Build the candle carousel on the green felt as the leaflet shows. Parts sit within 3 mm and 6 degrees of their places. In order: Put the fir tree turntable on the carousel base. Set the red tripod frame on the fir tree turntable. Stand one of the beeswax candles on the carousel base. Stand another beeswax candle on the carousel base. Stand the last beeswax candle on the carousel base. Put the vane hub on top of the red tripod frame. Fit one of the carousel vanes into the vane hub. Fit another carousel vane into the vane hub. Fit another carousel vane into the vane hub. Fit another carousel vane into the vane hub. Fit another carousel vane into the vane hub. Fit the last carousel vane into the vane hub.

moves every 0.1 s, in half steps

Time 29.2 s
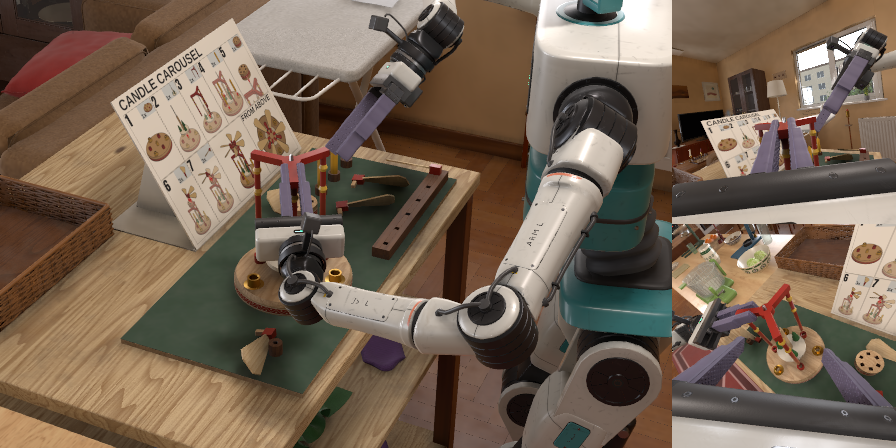C532 R499722652436567461487541590128e552681753 L482718633491478597600501510013e550715527

L500510500
L498510499
L498510499
L500510500
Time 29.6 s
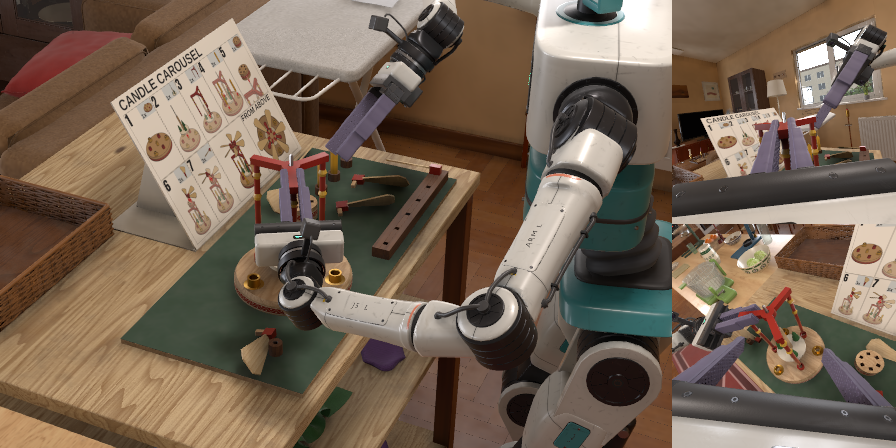C532 R499722652436567461487541590128e552681753 L482720633491478597600501510013e549716528

L500510500
L500510500
L500510500
hold
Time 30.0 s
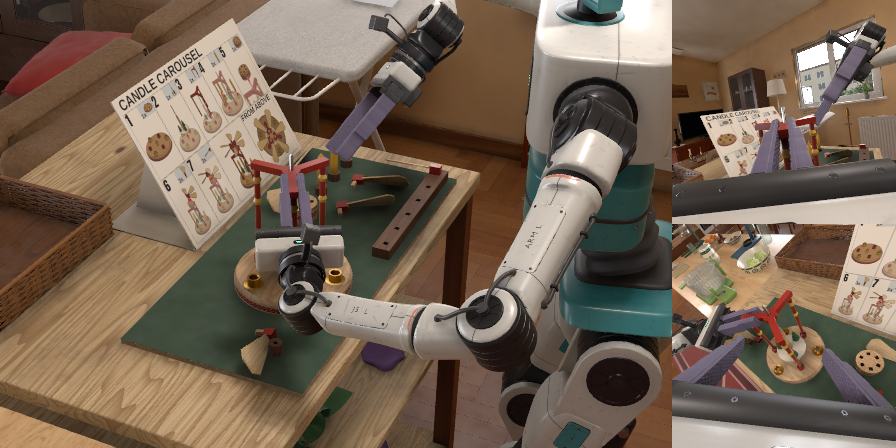C532 R499722652436567461487541590128e552681753 L482722633491478597600501510013e550717529

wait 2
L500500500
L500504500500502497500
L499508502
L499508502500500500500
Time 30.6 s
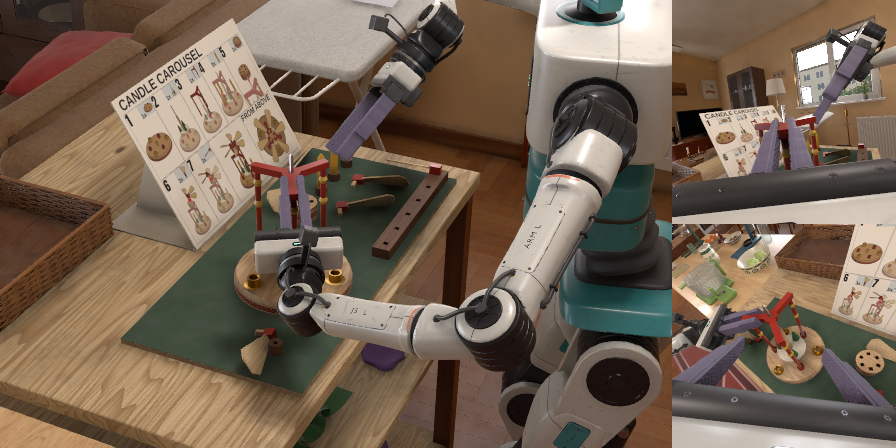C532 R499722652436567461487541590128e552681753 L482723633491478597600499509013e549717529

L500508500
L500510497
L500510500
L500510500
